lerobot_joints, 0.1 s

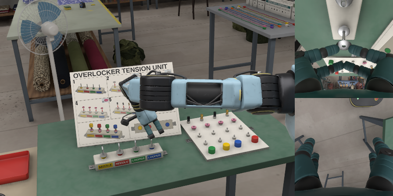R joints -2 119 18 122 -57 87 127, 361 -307 279, 0 0 -100, 0 100 0, 112, tips 19 -66 131, 19 66 131, -19 66 131, -19 -66 131. L joints 55 104 -75 92 -59 71 -4, 337 524 85, 10 -35 -93, 96 28 -1, 14, tips 19 15 109, 19 -15 109, -19 -7 108, -19 7 108. Torso joints 721. Base. Camera -801 492 770, 90 5 -42, 3 -100 -5
{"right_j1.pos": -1.7, "right_j2.pos": 119.2, "right_j3.pos": 18.4, "right_j4.pos": 122.3, "right_j5.pos": -56.9, "right_j6.pos": 87.1, "right_j7.pos": 126.8, "right_grip.pos": 100, "right_thumb_x.pos": 18.6, "right_thumb_y.pos": -65.9, "right_thumb_z.pos": 131.2, "right_index_x.pos": 18.6, "right_index_y.pos": 65.7, "right_index_z.pos": 131.2, "right_middle_x.pos": -18.6, "right_middle_y.pos": 65.7, "right_middle_z.pos": 131.2, "right_ring_x.pos": -18.6, "right_ring_y.pos": -65.7, "right_ring_z.pos": 131.2, "left_j1.pos": 54.6, "left_j2.pos": 104.3, "left_j3.pos": -75.0, "left_j4.pos": 91.5, "left_j5.pos": -59.3, "left_j6.pos": 70.9, "left_j7.pos": -4.2, "left_grip.pos": 12, "left_thumb_x.pos": 18.6, "left_thumb_y.pos": 15.0, "left_thumb_z.pos": 109.0, "left_index_x.pos": 18.6, "left_index_y.pos": -15.2, "left_index_z.pos": 109.0, "left_middle_x.pos": -18.6, "left_middle_y.pos": -6.6, "left_middle_z.pos": 108.1, "left_ring_x.pos": -18.6, "left_ring_y.pos": 6.5, "left_ring_z.pos": 108.0, "t1.pos": 721.0, "forward.pos": 0.0, "left.pos": 0.0, "turn_left.pos": 0.0}

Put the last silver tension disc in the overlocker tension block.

{"right_j1.pos": -1.7, "right_j2.pos": 119.2, "right_j3.pos": 18.5, "right_j4.pos": 122.3, "right_j5.pos": -56.9, "right_j6.pos": 87.1, "right_j7.pos": 126.8, "right_grip.pos": 100, "right_thumb_x.pos": 18.6, "right_thumb_y.pos": -65.8, "right_thumb_z.pos": 131.2, "right_index_x.pos": 18.6, "right_index_y.pos": 65.7, "right_index_z.pos": 131.2, "right_middle_x.pos": -18.6, "right_middle_y.pos": 65.7, "right_middle_z.pos": 131.2, "right_ring_x.pos": -18.6, "right_ring_y.pos": -65.7, "right_ring_z.pos": 131.2, "left_j1.pos": 53.9, "left_j2.pos": 103.6, "left_j3.pos": -76.2, "left_j4.pos": 91.3, "left_j5.pos": -59.3, "left_j6.pos": 69.0, "left_j7.pos": -4.6, "left_grip.pos": 0, "left_thumb_x.pos": 18.6, "left_thumb_y.pos": 12.9, "left_thumb_z.pos": 107.8, "left_index_x.pos": 18.6, "left_index_y.pos": -11.3, "left_index_z.pos": 107.0, "left_middle_x.pos": -18.6, "left_middle_y.pos": -4.7, "left_middle_z.pos": 107.3, "left_ring_x.pos": -18.6, "left_ring_y.pos": 4.9, "left_ring_z.pos": 107.0, "t1.pos": 721.0, "forward.pos": -0.1, "left.pos": 0.1, "turn_left.pos": 0.0}
